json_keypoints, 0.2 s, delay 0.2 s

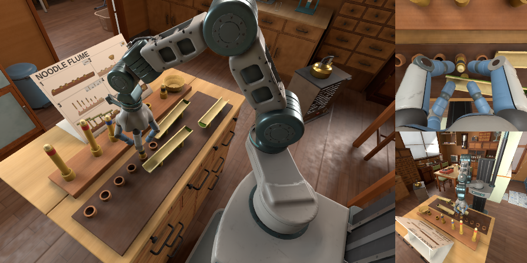R 540 11 122, 2 0 -100, -69 -72 -1, 39, tips 0 -29 157, 30 0 157, 0 29 157, -29 0 157. Base. Camera 153 318 694, 31 -59 -74, -85 -53 6
{"arm": {"points": [537.7, 11.2, 241.8, 560.8, 32.2, 122.1, 519.9, -10.7, 121.4], "thumb": [0.0, -29.1, 156.8], "index": [29.6, 0.0, 157.2], "middle": [0.0, 29.2, 157.0], "ring": [-29.3, 0.0, 157.1]}, "base": [0.0, 0.0, 0.000]}

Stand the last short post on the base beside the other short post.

{"arm": {"points": [538.0, 11.3, 197.7, 558.0, 29.4, 78.0, 522.9, -7.5, 77.4], "thumb": [0.0, -24.7, 157.2], "index": [23.7, 0.0, 157.5], "middle": [0.0, 24.7, 157.3], "ring": [-24.2, 0.0, 157.5]}}
